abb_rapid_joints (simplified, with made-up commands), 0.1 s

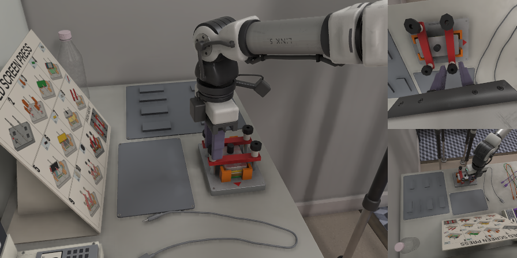R joints -78 100 103 120 88 73 117, 634 142 833, 0 0 -100, -38 93 0, 30. Torso joints 621. Base. Camera 619 706 1268, 8 -82 -57, -100 -10 0
MoveAbsJ [-77.7,100.5,103.5,120.0,87.6,73.1,117.1], v10, fine, tool0;
g_MoveTo 29.9;
Set_torso [621.4];
Set_base [0.0,0.0,0.0];

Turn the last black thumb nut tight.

MoveAbsJ [-77.7,100.4,103.4,119.7,87.1,73.2,90.5], v20, fine, tool0;
Set_base [-0.1,0.1,0.0];
